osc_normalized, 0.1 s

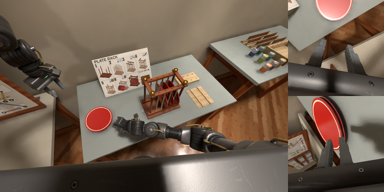R 407 165 855, 38 72 -57, -28 -50 -82, 14. L 482 381 1132, 0 0 -100, -89 45 -1, 40. Base. Head -4 56. Camera 122 -4 1579, 56 -4 -83, -8 -100 0

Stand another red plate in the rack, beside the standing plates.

[0.000, 0.000, 0.000, 0.000, 0.000, 0.000, 0.75, 0.000, 0.000, 0.000, 0.000, 0.000, 0.000, 0.26, 0.000, 0.000, 0.000, 0.000, 0.000]
